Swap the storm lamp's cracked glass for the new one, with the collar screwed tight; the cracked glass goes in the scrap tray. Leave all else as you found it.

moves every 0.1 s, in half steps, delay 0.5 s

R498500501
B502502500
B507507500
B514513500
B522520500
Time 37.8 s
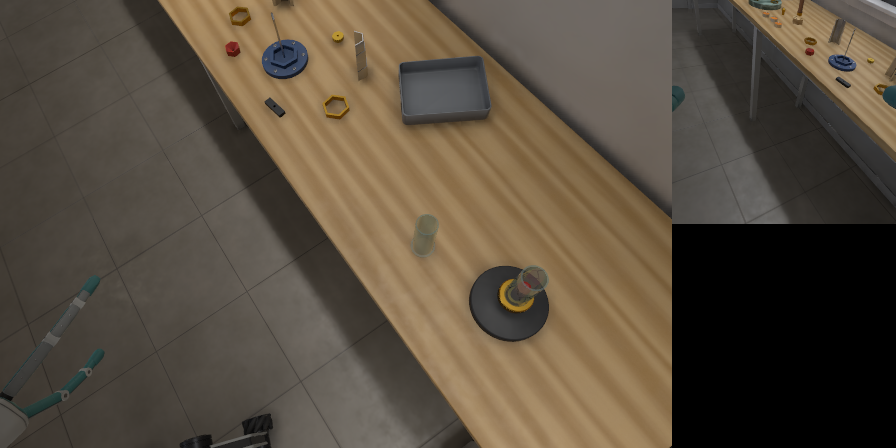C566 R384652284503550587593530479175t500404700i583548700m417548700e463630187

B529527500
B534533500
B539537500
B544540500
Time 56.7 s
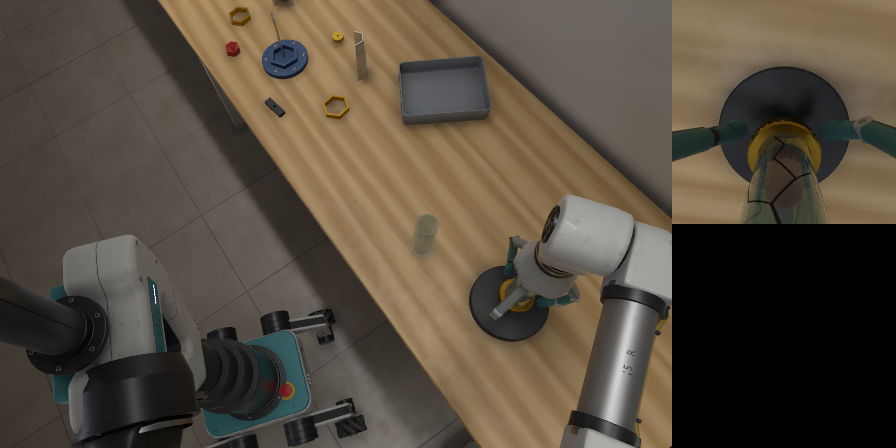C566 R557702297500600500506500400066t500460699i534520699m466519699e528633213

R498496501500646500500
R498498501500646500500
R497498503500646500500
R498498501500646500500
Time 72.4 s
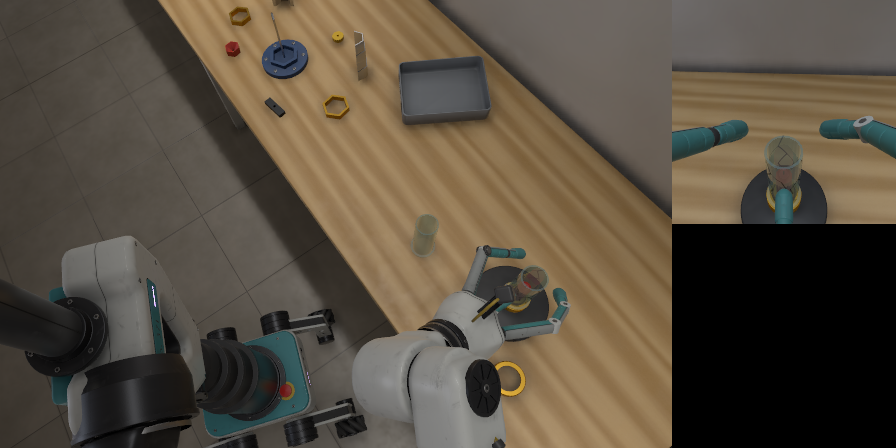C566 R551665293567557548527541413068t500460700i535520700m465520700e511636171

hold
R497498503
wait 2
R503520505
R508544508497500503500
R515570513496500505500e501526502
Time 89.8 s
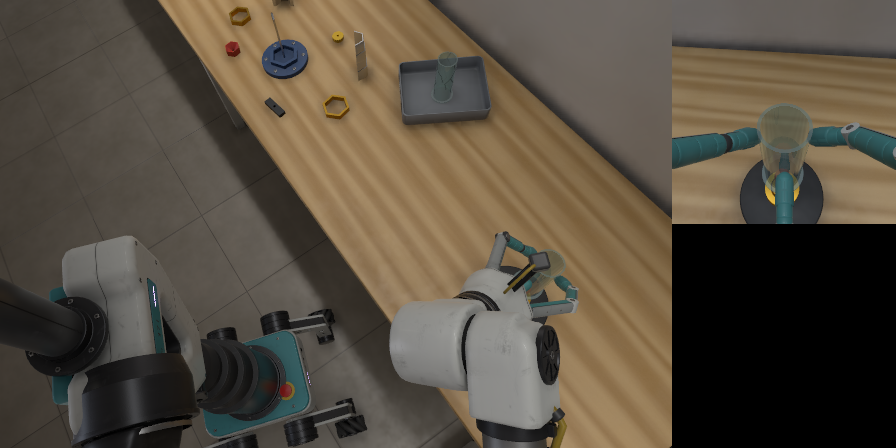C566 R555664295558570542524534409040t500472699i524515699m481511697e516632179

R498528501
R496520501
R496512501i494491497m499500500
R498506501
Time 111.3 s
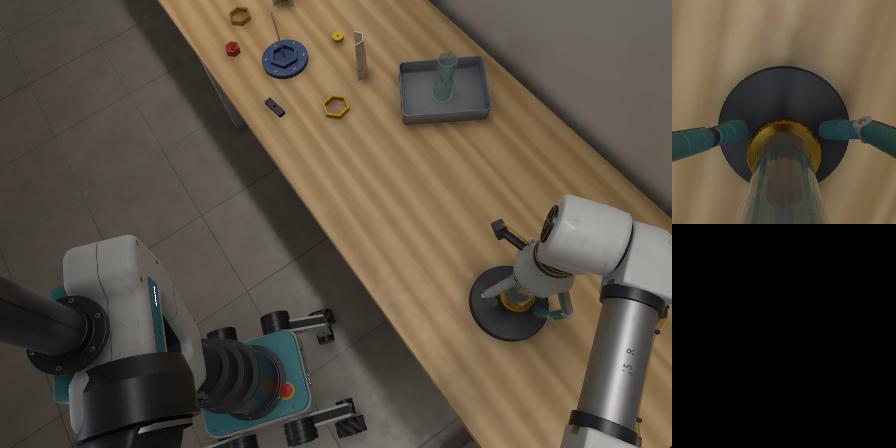C566 R557702297500600500594500535066t500460700i534519699m466520699e528632213

R498496501500646500500t500519495i475487493m524486493
R498496501500646500500
R498496501500646500500
R498496501500646500500
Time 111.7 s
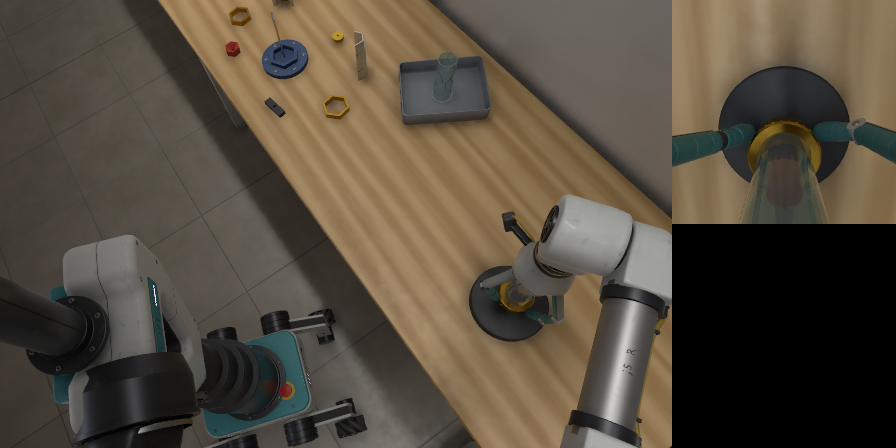C566 R557702297500600500600500491056t500466700i530517699m470517699e528632213

R498496501500646500500e500494500
R498496501500646500500
R496496501498646499500
R496496501500646500500
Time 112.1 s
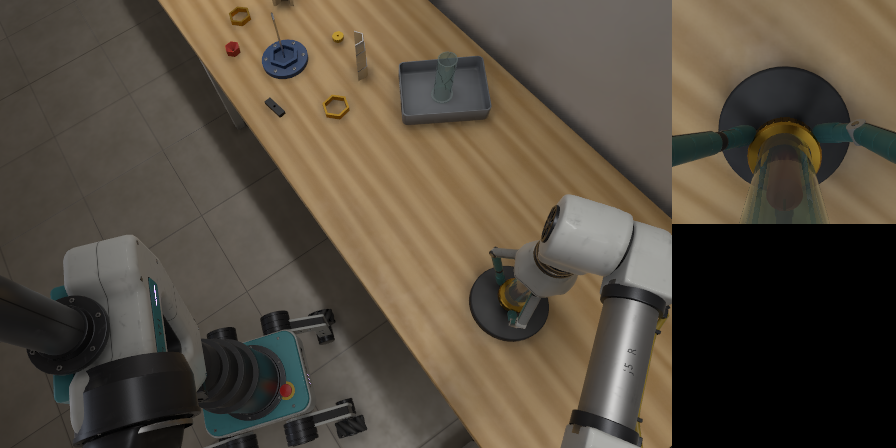C566 R557702297500600500556500417053t500468699i529516699m471517699e528632213

R496496501500646500500
R496496501501646498500
R496496501500646500500
R496496501500646500500
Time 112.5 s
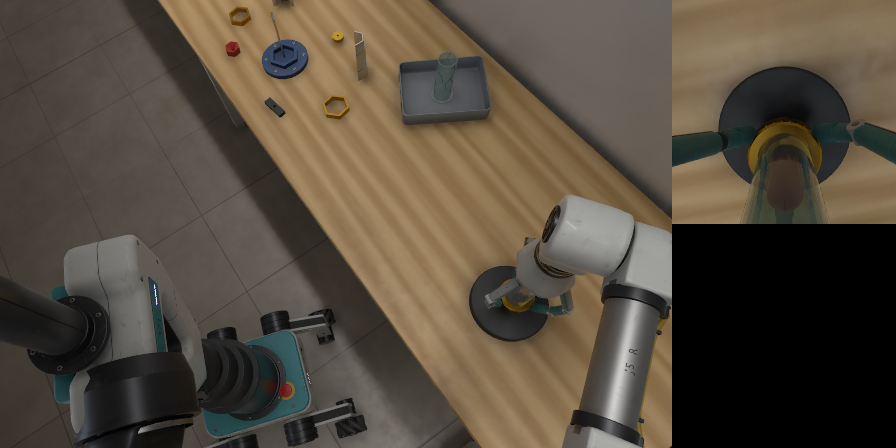C566 R557702297500600500472500404053t500468699i529516699m471517699e528631213

R497496503500646500500e499492502
R497496503498646499500
R497496503498644499500
R497496503500644500500t500517496i474488492
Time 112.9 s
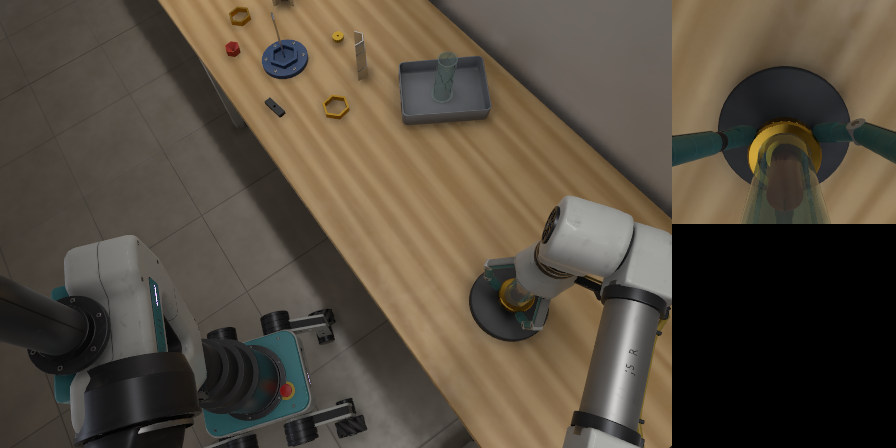C566 R558702297500600500408500460053t500468699i529516699m471517699e528631213

R498496501500646500500t500509498i487494497m512493497
R498496501501646498500t500501500i500500501m500500501
R497496503500620500500t500499500i501501500m499501500
R497496503500574500500t500499500i501501500m499501500
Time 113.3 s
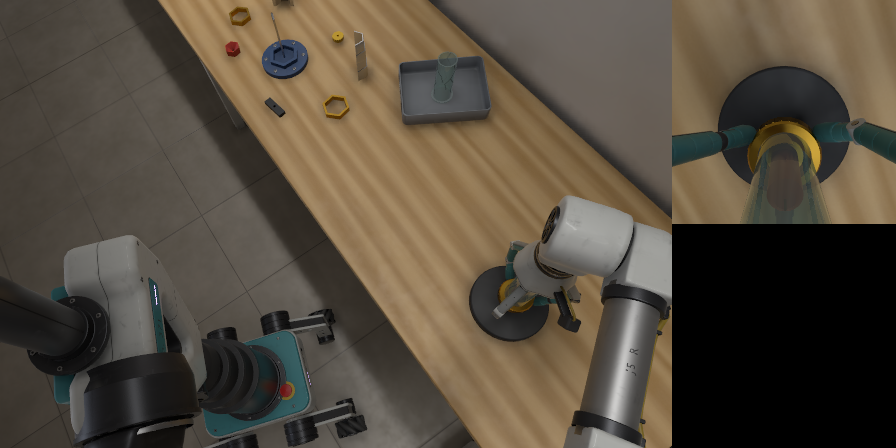C566 R557702297500600500416500555053t500468699i529516699m472517699e528629213

R498498501t500499499i501501499m498501499
Rt500499500i502501500m498501500
Rt500496500i503502500m496502500
Rt500495501i503502500
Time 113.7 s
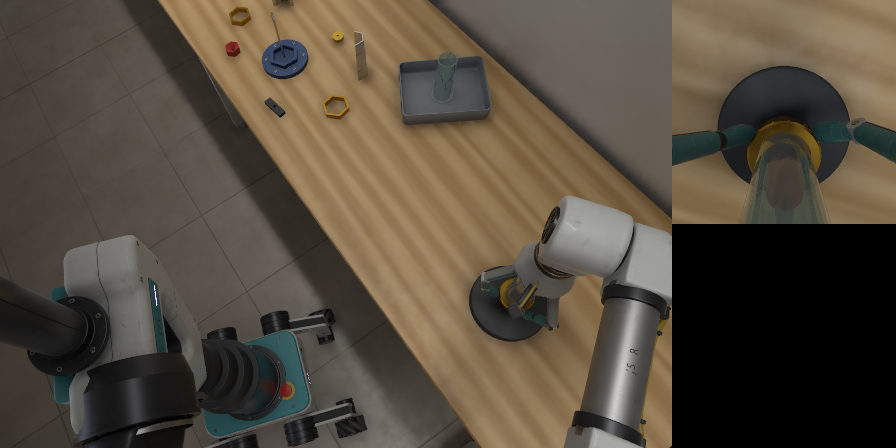C566 R557702297500600500477500597056t500466699i531516700m471517700e527629213

R498498501t500497500i502502500
R498498501498492499500t500499500
R498498501500454500500
R498498501500410500500
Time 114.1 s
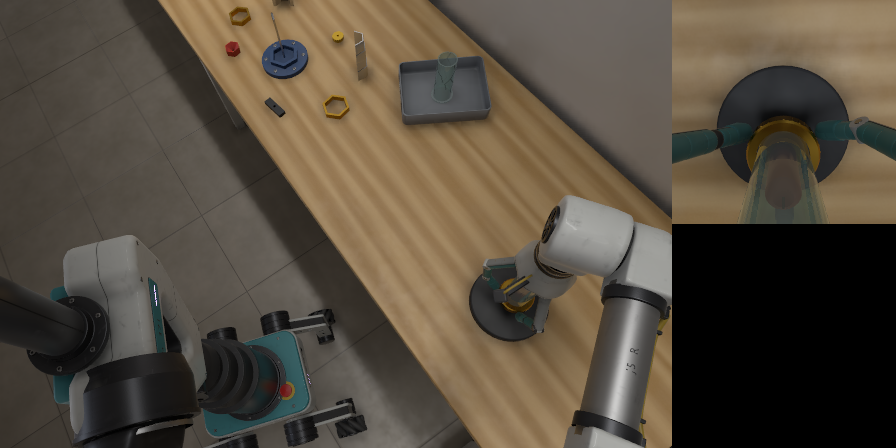C566 R557702297500600500499500600060t500464699i532517699m469519699e527629213

R498498501500378500500m499500500e500502500
R498496499501364498500
R498496501501362498500
R498496501500362500500
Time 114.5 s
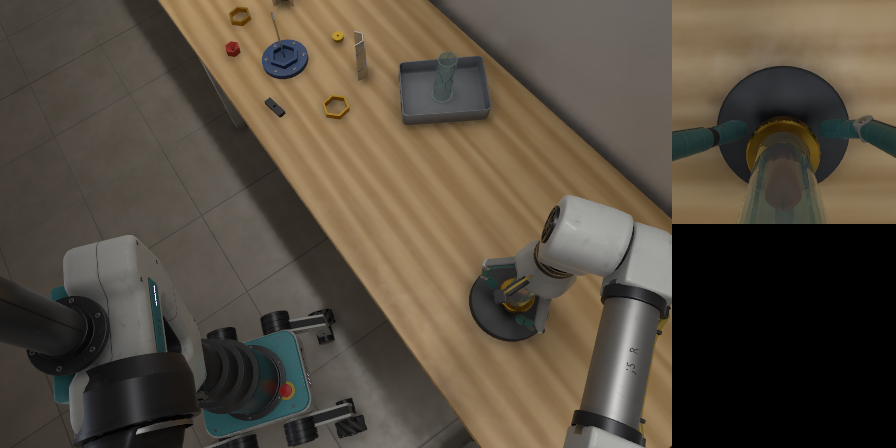C566 R557702297500600500496500600067t500460699i535519699m466520699e527629213

R498498501498362499500
R498498501500362500500
R498498501500362500500
R498498501500362500500
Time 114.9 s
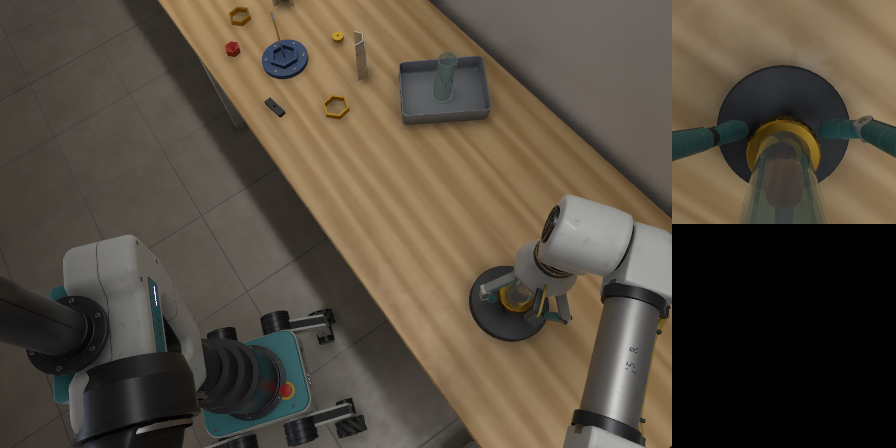C566 R557702297500600500432500573067t500460699i535519699m466520699e527629213

R498498501500362500500
R498498501500362500500e500500500
R498498501500362500500
R498498501500362500500
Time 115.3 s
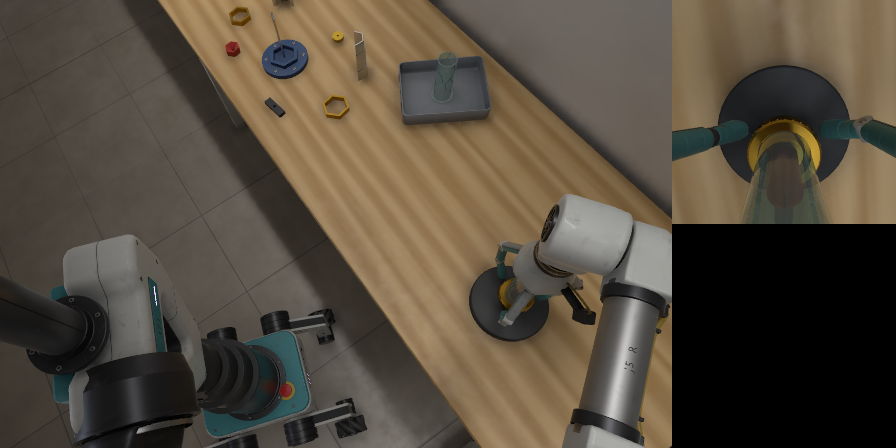C566 R557702297500600500400500499067t500460699i535519699m466520699e528630214

R496498501500362500500
R498498501500362500500
R498496499500362500500
R498496501500362500500
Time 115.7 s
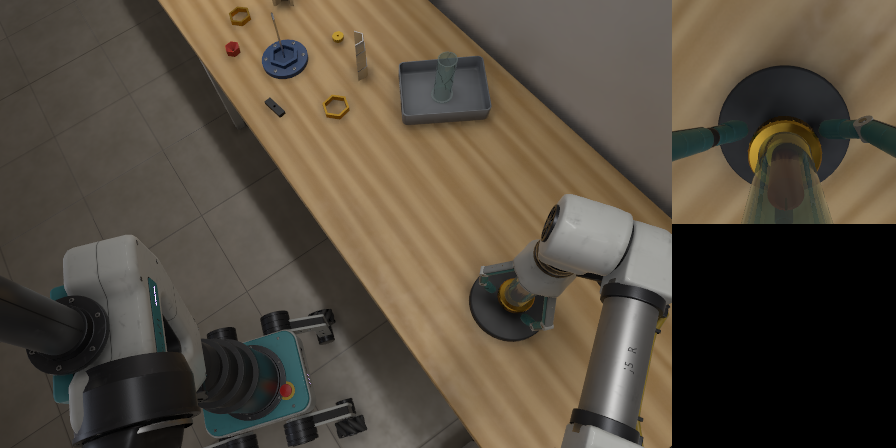C566 R557702297500600500434500425067t500460699i535519699m466520699e528631214

R498498501500362500500
R498498501500362500500
R498498499500362500500
R498498501500362500500e499500496
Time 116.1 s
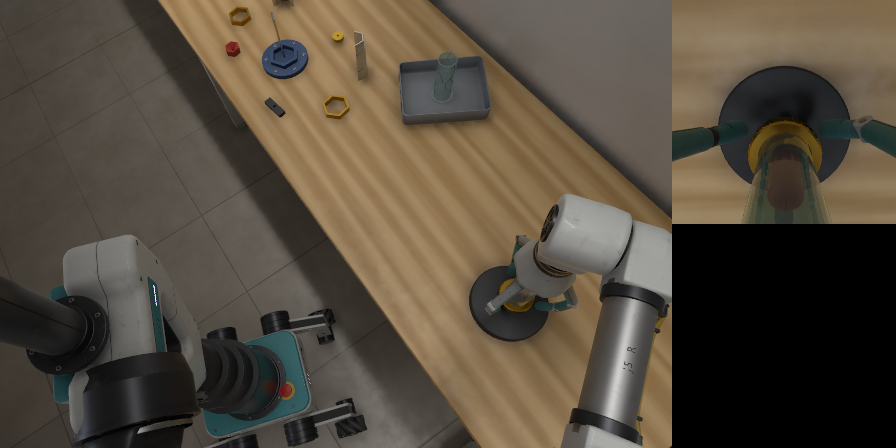C566 R557702297500600500511500401067t500460699i535519699m466520699e528631214

R498498501500362500500
R498496501500362500500
R498496501500362500500
R498498501500370500500
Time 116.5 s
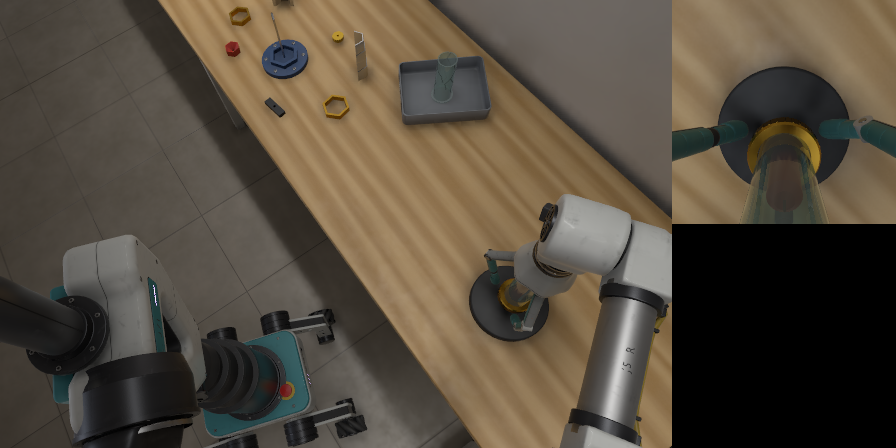C566 R557702297500600500581500441067t500460699i535519699m466520699e528632214

R498498501500408500500
hold
hold
hold
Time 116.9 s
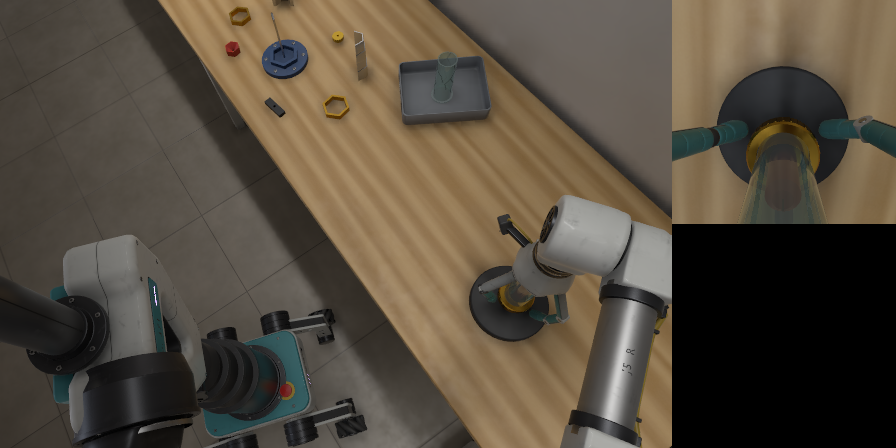C566 R557702297500600500598500521067t500460699i535519699m466520699e528632213

hold
R496498501500548500500t500502500i498499500m502499500
R496498501500598500500t500508500i493496500m507496500
R498498501500634500500t500511500i490494500m510494500
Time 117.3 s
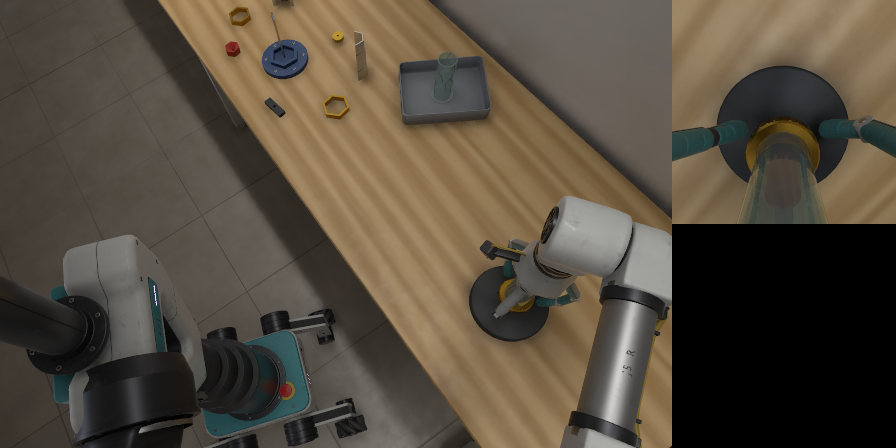C566 R557702297500600500576500565067t500460699i535519699m466520699e528633213

R498498501500642500500t500511500i490495500m509495500e500496500
R498498501500644500500t500504499i494498498m506496498
R498498501500646500500t500511497i485493495m515490495
R498500501500646500500t500518495i476487492m524484492
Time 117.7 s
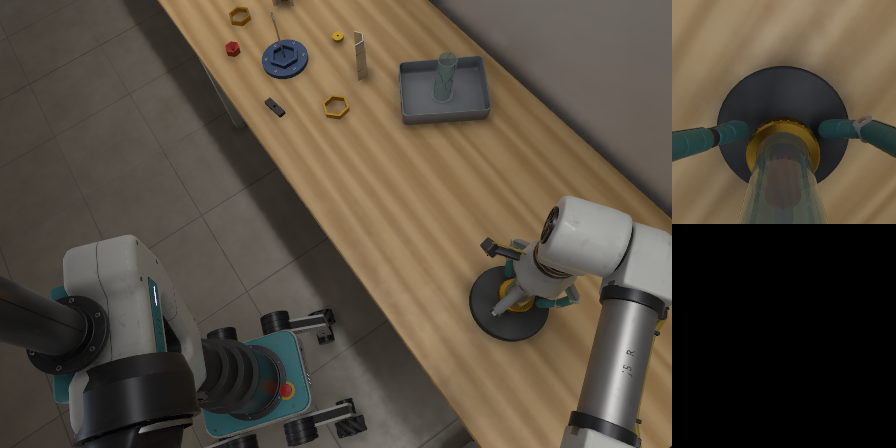C566 R557702297500600500584500554065t500461699i534519699m466519699e528633213

R498498501500646500500
R498498501500646500500
R498498501500646500500m523484493e500494500
R498498501500646500500
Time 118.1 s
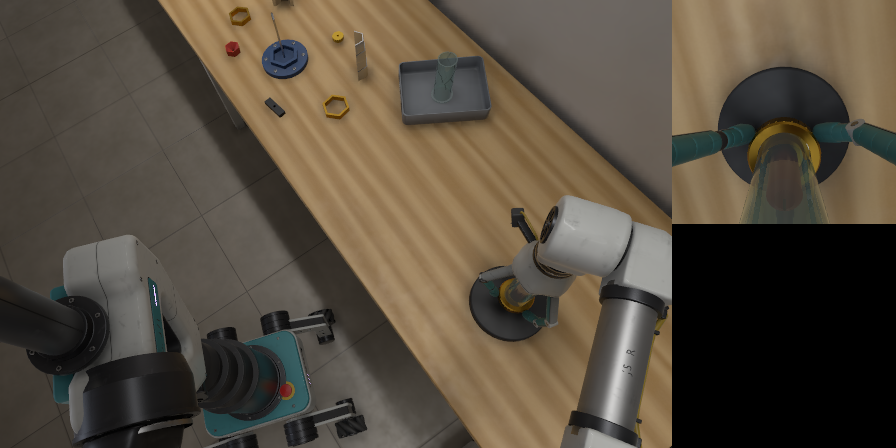C566 R557702297500600500596500473055t500467699i529517700m471518700e528632213

R498498501498646499500
R496498501500646500500
R496498501500646500500
R496498501500646500500
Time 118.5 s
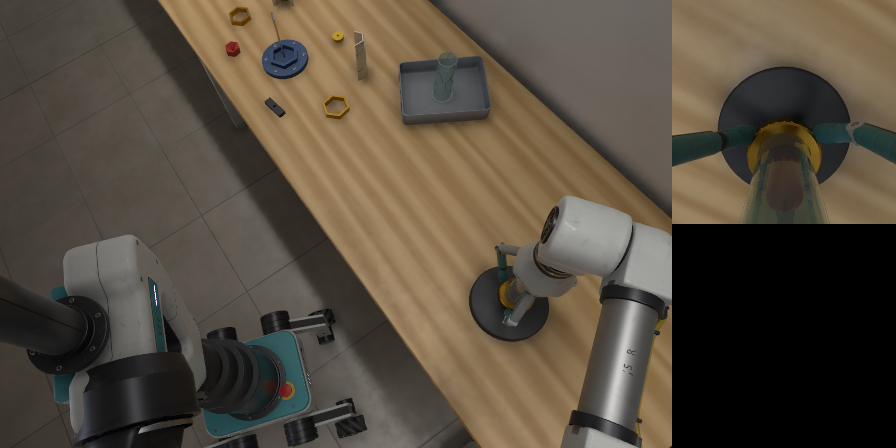C566 R557702297500600500540500408053t500468699i529516699m472518699e528632213

R498498501500644500500
R497498503498630499500i476489493m522483493
R497496503498614499500
R497498503500600500500
